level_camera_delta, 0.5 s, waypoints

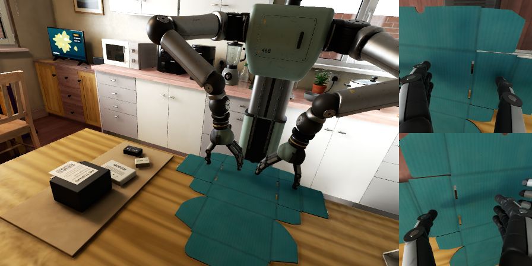R 140 444 689, 20 97 -9, 91 -22 -36, 111, tips 0 -66 145, 23 63 147, 0 63 147, -23 63 147. L 338 452 631, -17 98 7, 91 18 -37, 125, tips 0 70 147, 23 -73 147, 0 -73 147, -23 -73 147. Base. Camera 1313, 4 43 90, 100 -9 0

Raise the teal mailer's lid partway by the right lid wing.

R443461452483509472468t500513500i500480500m500480500r500480500 L558505588494499485501t500505498i500500500m500500500r500500500 B500500500
